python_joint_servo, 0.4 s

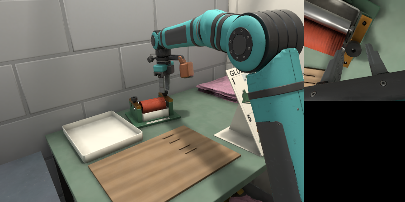R joints 19 19 80 0 81 142, 803 -259 927, 0 0 -100, 32 -95 0, 41. Base. Camera 59 404 1256, 74 -57 -36, -64 -77 -8
arm.servo_j([0.338, 0.325, 1.388, 0.004, 1.422, 2.479])
arm.gripper.move(0.041)
base.move(0.000, 0.000, 0.000)

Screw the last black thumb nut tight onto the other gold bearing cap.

arm.servo_j([0.338, 0.270, 1.336, 0.005, 1.532, 2.479])
arm.gripper.move(0.082)
